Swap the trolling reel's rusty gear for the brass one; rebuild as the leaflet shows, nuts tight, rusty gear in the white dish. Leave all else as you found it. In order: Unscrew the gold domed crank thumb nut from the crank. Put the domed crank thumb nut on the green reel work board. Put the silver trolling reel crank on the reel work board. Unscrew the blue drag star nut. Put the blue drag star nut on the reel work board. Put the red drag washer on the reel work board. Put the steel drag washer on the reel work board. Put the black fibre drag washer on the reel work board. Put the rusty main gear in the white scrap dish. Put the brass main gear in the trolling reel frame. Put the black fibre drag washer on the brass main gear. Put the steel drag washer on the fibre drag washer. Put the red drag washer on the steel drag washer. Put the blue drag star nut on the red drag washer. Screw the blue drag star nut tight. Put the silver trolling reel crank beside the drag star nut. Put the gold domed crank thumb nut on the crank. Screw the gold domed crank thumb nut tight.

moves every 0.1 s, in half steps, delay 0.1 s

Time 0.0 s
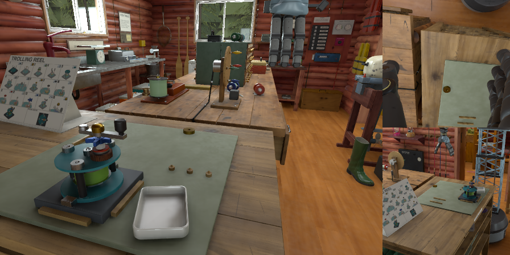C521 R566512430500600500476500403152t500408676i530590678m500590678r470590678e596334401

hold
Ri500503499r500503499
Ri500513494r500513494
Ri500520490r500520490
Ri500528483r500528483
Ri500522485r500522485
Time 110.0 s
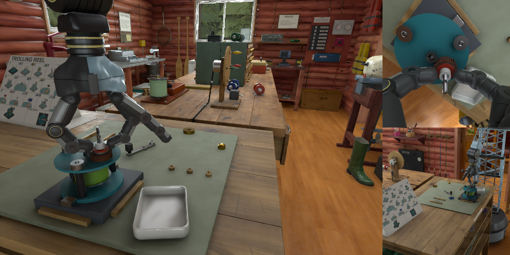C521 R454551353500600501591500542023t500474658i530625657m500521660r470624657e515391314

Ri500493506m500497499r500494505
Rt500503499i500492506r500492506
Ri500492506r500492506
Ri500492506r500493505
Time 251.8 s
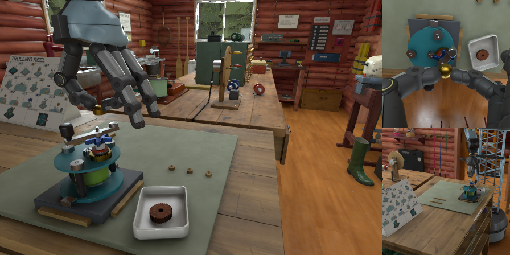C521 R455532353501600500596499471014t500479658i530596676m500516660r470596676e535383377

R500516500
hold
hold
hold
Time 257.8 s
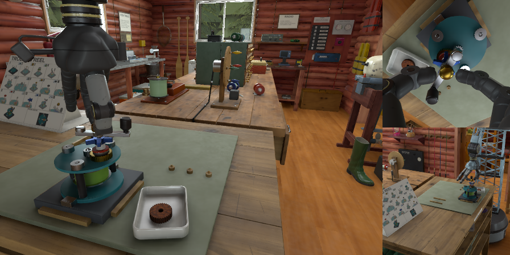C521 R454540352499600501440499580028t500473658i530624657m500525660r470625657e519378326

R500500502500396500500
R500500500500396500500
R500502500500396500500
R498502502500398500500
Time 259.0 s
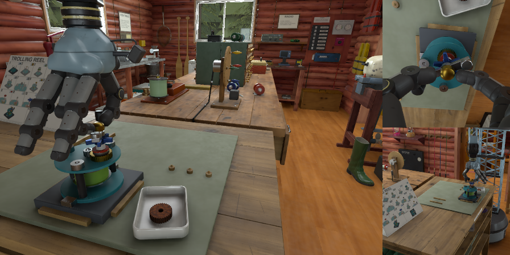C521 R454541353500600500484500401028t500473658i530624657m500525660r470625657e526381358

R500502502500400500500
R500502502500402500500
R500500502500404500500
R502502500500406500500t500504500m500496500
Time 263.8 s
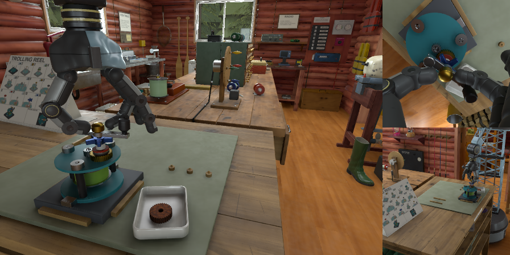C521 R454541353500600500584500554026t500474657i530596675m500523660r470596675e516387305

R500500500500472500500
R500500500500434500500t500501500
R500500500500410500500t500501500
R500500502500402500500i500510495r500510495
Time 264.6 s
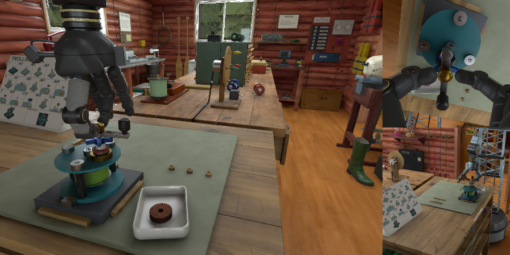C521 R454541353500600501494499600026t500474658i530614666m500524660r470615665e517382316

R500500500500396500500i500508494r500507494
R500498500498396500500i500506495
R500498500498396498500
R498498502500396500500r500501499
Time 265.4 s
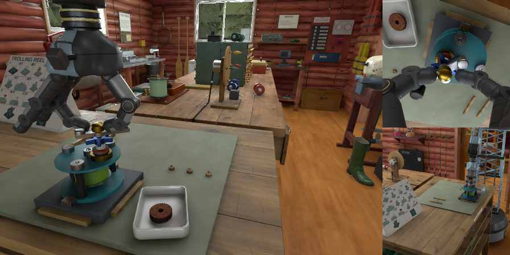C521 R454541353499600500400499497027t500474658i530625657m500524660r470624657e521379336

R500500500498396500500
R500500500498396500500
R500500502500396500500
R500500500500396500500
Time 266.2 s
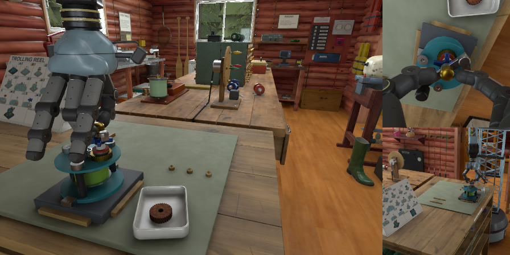C521 R454541353500600500501500400027t500474658i530625657m500524660r470624657e526382357

R500500500500400498500
R500500500500400500500
R500500502500402500500t500502500
R502500500500404500500t500505500
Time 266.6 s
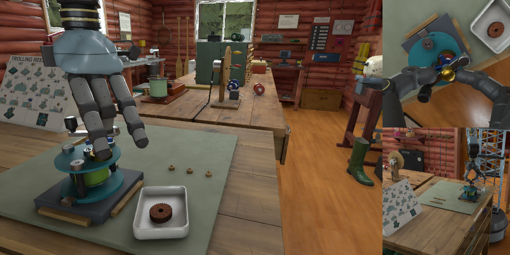C521 R454541352500600500569500427027t500474658i530625657m500524660r470624657e529385366

R500500500500410500500
R500500500500440500500t500504500
Rt500503500
Rt500503500
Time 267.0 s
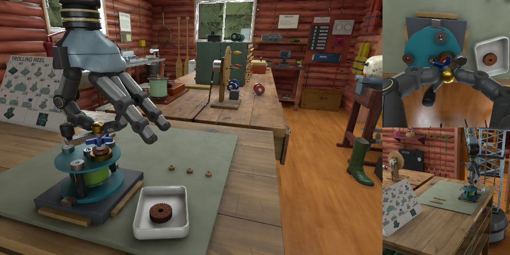C521 R454541353500600500596500473022t500479658i530625657m500524660r470624657e531388372

Rt500503500
Rt500499499m500498499
Rt500501498i500498502m500494498r500497503
R502500500500504500500t500503497i500494505m500490496r500494505
R500500500500534500500t500502498i500491508m500495498r500493506
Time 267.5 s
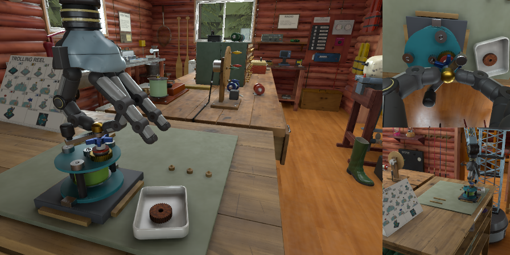C521 R454541353500600500596500472020t500480658i530625657m500523660r470624657e531389372

R500498500500572500500t500503499i500492507m500495499r500492506
R498498498500592500500t500504499i500492506m500494498r500492506
R498498498500596500500t500504498i500492506m500493497r500492506
R498498500500596502500t500505498m500491496r500492505
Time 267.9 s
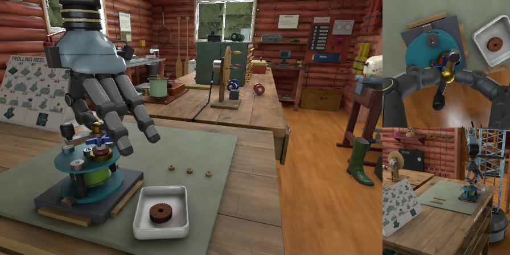C521 R454542353501600500575500434018t500480657i530614666m500521659r470615665e529386368

R498498498500598502500t500506497i500498501m500489495r500492505
R496498497500600500500t500507497m500488495r500492505
R496498499500602500500m500487494r500492505
R496498499500604500500i500497502r500492504
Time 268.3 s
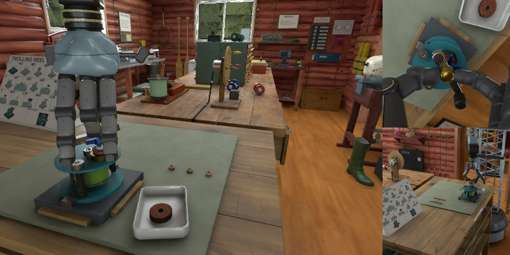C521 R454542353500600500513500401017t500481657i530608670m500521659r470605671e527382360

R496498499500604500500i500495503r500493503
R494498499500604500500r500495502
R494498499500604500500
R494498501500604500500
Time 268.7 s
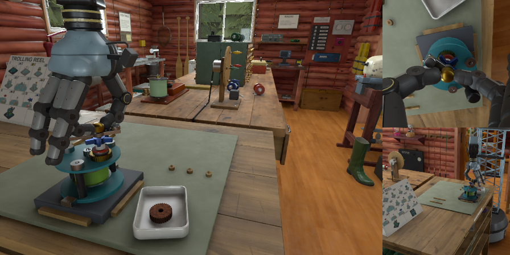C521 R454542352500600500440500420016t500480657i530604673m500520659r470597675e524380350

R496498501500604500500i500498501r500498501
R495498503500606500500
R495498503500606502500
R495500503500604502500
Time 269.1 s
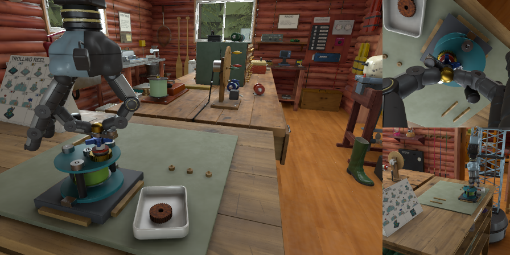C521 R454542352500600500401500485016t500480657i530602674m500520659r470595676e521379340

R497500504500604500500i500498501
R497498504500604500500
R497500504500604500500
R499500504500604500500
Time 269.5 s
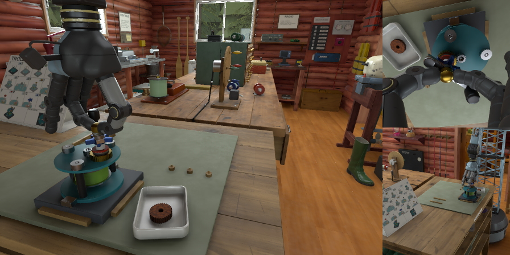C521 R454542352500600500413500550016t500480658i530601674m500519659r470595676e519379330

R499500504500606500500
R501500504500606500500
R501500504500604500500
R504500503500604500500
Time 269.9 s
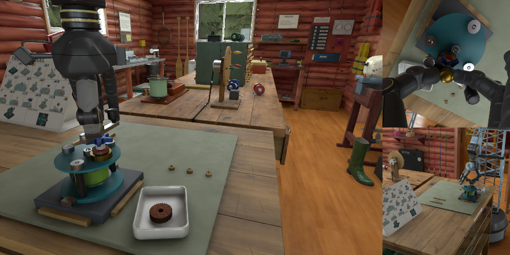C521 R454542352500600500483500598016t500480658i530600674m500519659r470595676e518381320

R504500503502602500500
R504500501502598498500t500505498m500493497
R504500501500596498500t500501500m500499500
R504500501500588500500t500499500m500500499
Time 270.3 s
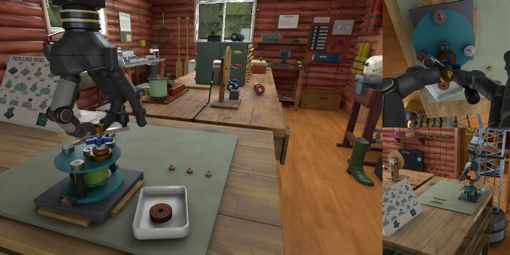C521 R454542353500600500547500588016t500480658i530600674m500519659r470595676e517385310

R502500500500552500500m500500499
R502500500500518500500t500499500m500500499
Rt500499500m500501500
Rt500497500m500503500
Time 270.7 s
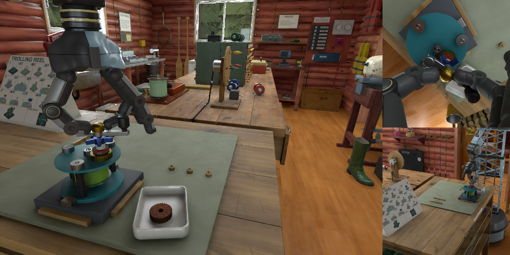C521 R454542353500600500584500554020t500478658i530600674m500521659r470595676e516387305

Rt500496500m500503500
Rm500502500
R500500500500490500500
R500500500500456500500
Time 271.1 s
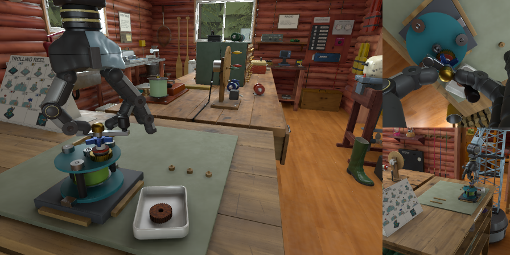C521 R454542353500600500584500555025t500475658i530600674m500524660r470595676e516387305

R500500500500422500500t500499500m500499500
R500500502500406500500
R500500502500402500500i500510494m500500501r500512494e505482537
R500500500500400500500i500515491m500501500r500520489
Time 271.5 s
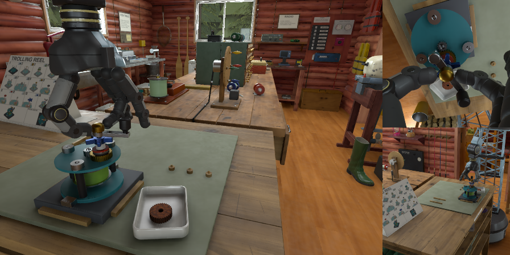C521 R454542353500600500549500587026t500474658i530600674m500523659r470595676e517385311

R500500500500400500500i500519487m500501500r500522486
R500498502500400500500i500514489r500516489
R500500502498398500500i500509492r500511491
R500500500498396500500i500508493r500507494
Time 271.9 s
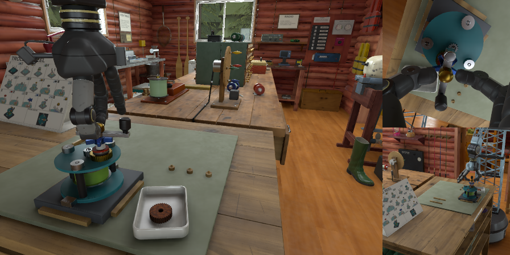C521 R454542353500600501477499597027t500474658i530617664m500524660r470617663e518381320

R500500500500396500500i500507494r500505496
R500498500500396500500i500503497
R500498500500396500500i500503497
R500500502500396498500i500503497
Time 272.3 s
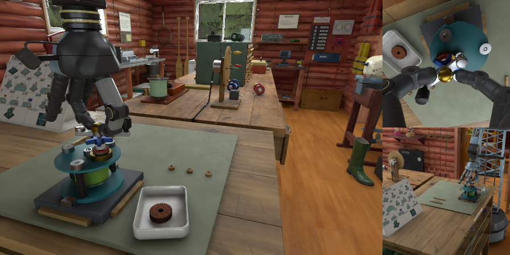C521 R454542352499600500416499553027t500474658i530622659m500524660r470625657e519379330

R502500500500398498500i500503497
R500500500498398500500i500503497
R500500500498396500500i500503497
R502500502500396500500i500503497
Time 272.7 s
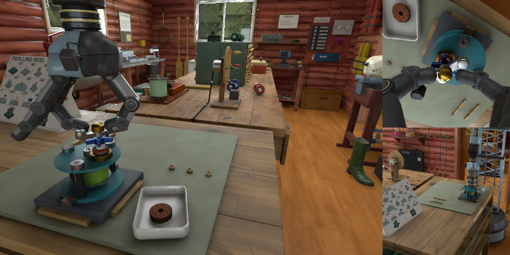C521 R454542352500600500402500480027t500474658i530620661m500524660r470625657e521379341

R500500500500396500500
R500500498500396500500i500503497
R502500500500396500500i500503497
R502500502500396500500i500503497
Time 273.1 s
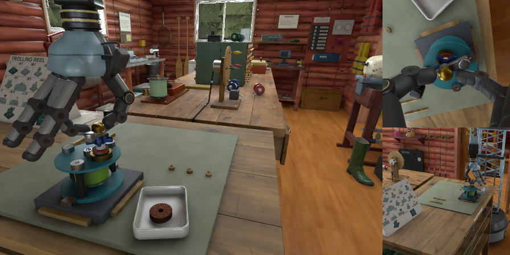C521 R454542352500600500445500417027t500474658i530618663m500524660r470625657e524380351

R500500502500398498500i500503497
R500500500500398498500
R500500500500400500500i500505496
R502500502500402500500i500506495
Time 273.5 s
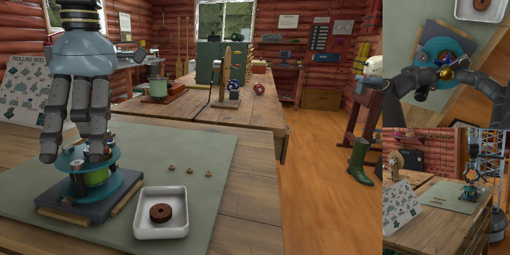C521 R454542352501600500518500402027t500474658i530616665m500524660r470625657e527383361

R502500502500402500500
R500500500500402500500t500503500i500507494
R500500500500404500500t500505500
R500500500500420500500
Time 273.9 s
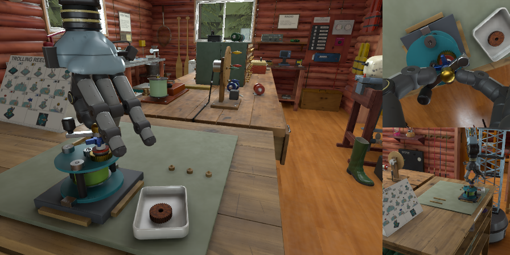C521 R454542352500600500579500439027t500474658i530619662m500524660r470625657e530387369

R500500500500456500500t500504500
Rt500503500
R500500498500500500500
Rt500503500
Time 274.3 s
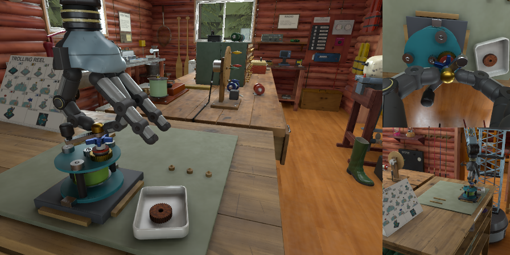C521 R454542353500600500596500473022t500479658i530625657m500524660r470625657e531389373

Rt500498500m500499500
Rt500501498i500498501m500495498r500498502
Rt500503497i500495505m500490496r500494505
R500500500500508500500t500506496i500493506m500488494r500492506
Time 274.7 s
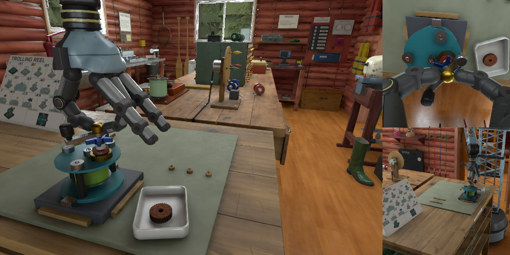C521 R454542353500600500596500472021t500479658i530624658m500523659r470625657e531389373

R500500500500542500500t500506497i500492506m500490495r500492506
R500498500500578500500t500507497i500492506m500490496r500492506
R500498498500594500500i500492506r500492505
R498498498500594500500i500492505m500489496r500492505
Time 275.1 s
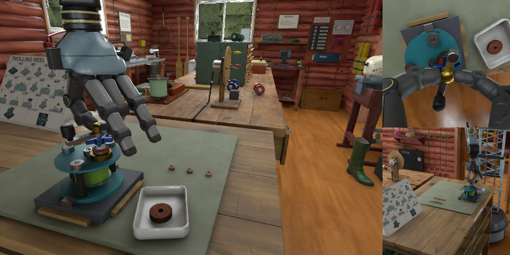C521 R454542353500600500579500438017t500480656i530614666m500520658r470614666e530387370

R498498498500596502500t500507497i500492505r500492505
R498498498500598502500i500492505r500492505
R498498498500600500500i500492505r500492505
R496498499500602500500i500492504r500491504
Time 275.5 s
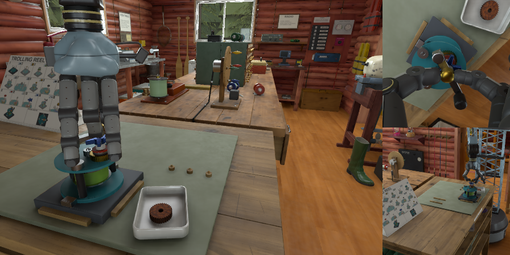C521 R454542353500600500519500402016t500481657i530605672m500520659r470604672e527383362

R496500499500604500500
R496500499500606500500r500494502
R496500499500606500500i500496501
R496498499500604500500
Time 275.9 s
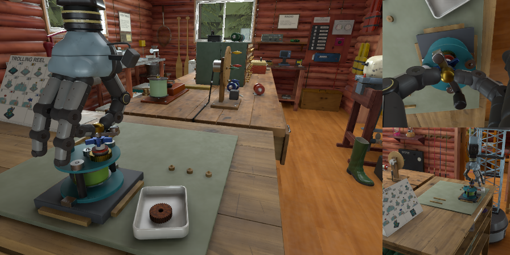C521 R454542352500600500445500417016t500481657i530597675m500520659r470595675e524381352

R496498499500604500500
R496500501500604500500
R498500502500604500500
R498500502500604500500
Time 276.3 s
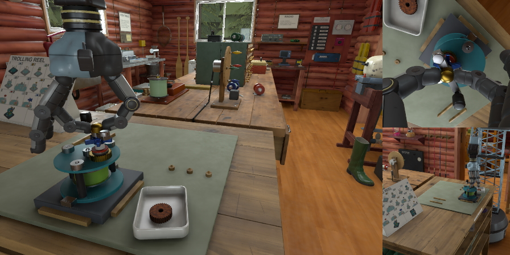C521 R454542352500600500402500479016t500480657i530594676m500520659r470594676e522379342

R498500502500604500500
R497500504500604500500
R499500504500606500500
R499500504500606500500
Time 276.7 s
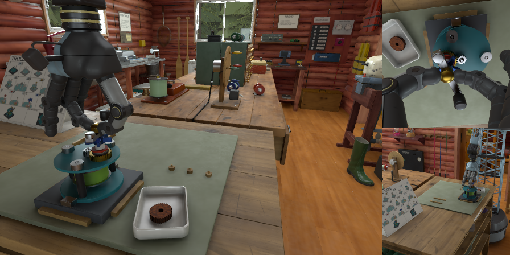C521 R454542352500600500415500553016t500480657i530594676m500520659r470594676e520380332

R501500504500604500500
R501500504502604500500
R504500503502604500500
R504500503500604500500
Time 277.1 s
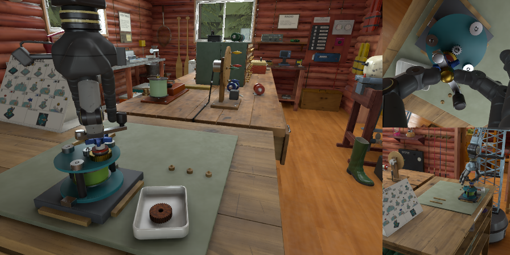C521 R454542352500600500477500597016t500480657i530594676m500520659r470594676e518381322

R504500503500604500500
R506500503500602500500
R506500501500598500500t500504498m500494497
R506500501500596500500t500501500m500499500
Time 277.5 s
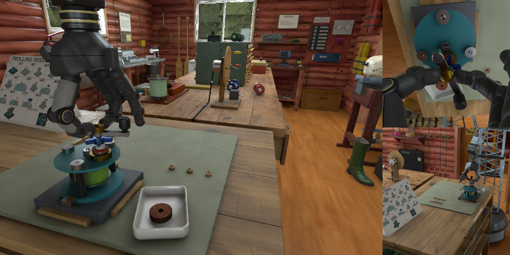C521 R453542353500600500550500587017t500480657i530594676m500520659r470594676e517384312

R506502501500582500500t500499500m500501500
R506502499500544500500e498514471
Rt500499499m500501499
R504502501500500498500t500499500i500502499m500502500r500502499
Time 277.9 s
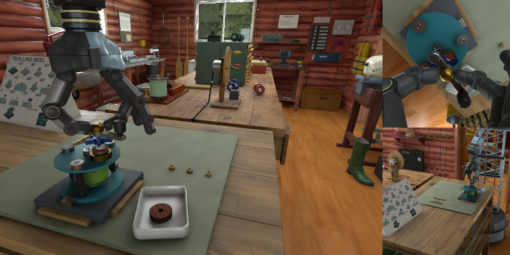C521 R454542353500600500584500555020t500478658i530594676m500522660r470594676e516387305

Rt500496500i500504498m500503500r500504498
R502500500m500502500
R502500500500484500500
R500500500500450500500r500501500
